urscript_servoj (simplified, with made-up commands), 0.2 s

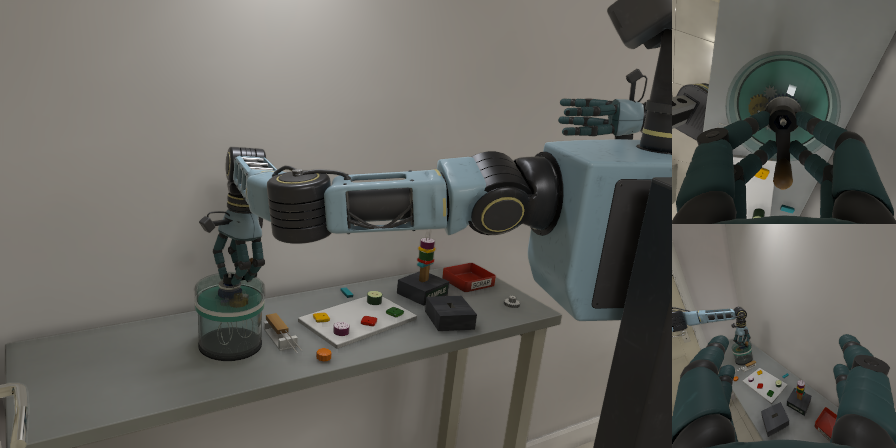R joints 35 42 -10 136 87 -54 86, 420 -48 477, 40 91 -7, 92 -40 2, 112, tips 19 -66 131, 19 66 131, -19 66 131, -19 -66 131. L joints 21 83 -21 77 -102 91 27, 395 607 151, -6 8 -100, 80 60 0, 23, tips 19 18 130, 19 -21 130, -19 -14 131, -19 12 131. Torso joints 778. Base. Camera -729 581 648, 94 -14 -33, -13 -99 5
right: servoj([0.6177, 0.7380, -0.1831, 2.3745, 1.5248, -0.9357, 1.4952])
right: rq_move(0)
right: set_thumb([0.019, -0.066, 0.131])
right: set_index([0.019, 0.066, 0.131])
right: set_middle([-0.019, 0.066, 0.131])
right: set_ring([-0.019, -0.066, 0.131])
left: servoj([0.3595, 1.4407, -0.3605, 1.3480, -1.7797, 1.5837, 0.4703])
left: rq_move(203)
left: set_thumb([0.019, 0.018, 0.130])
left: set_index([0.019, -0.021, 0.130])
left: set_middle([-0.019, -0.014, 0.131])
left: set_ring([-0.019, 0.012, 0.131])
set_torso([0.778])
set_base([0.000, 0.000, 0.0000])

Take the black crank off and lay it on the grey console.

left: servoj([0.3824, 1.4644, -0.3458, 1.3636, -1.7649, 1.6260, 0.4726])
left: rq_move(237)
left: set_thumb([0.018, 0.003, 0.124])
left: set_index([0.019, 0.001, 0.121])
left: set_middle([-0.019, 0.010, 0.118])
left: set_ring([-0.019, -0.010, 0.119])
